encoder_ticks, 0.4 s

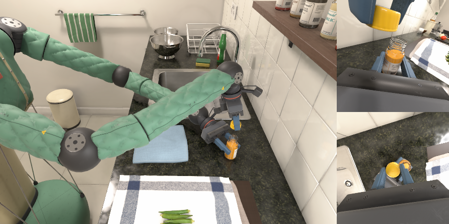R joints 78 18 -63 59 58 -90 -145, 1077 -127 1050, 26 0 -96, -2 -100 0, 38. L joints 62 11 -65 61 104 -16 131, 1071 -167 957, 58 -80 -17, -81 -58 0, 42. Torso joints 707. Camera 846 -815 1603, -3 81 -59, 100 3 -1
2936,2254,1332,2714,2711,1024,398,38,2749,2176,1308,2737,3231,1871,3544,42,707

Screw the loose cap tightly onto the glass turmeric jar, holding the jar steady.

2912,2308,1341,2790,2722,1009,401,0,2753,2187,1292,2756,3220,1882,3573,32,706
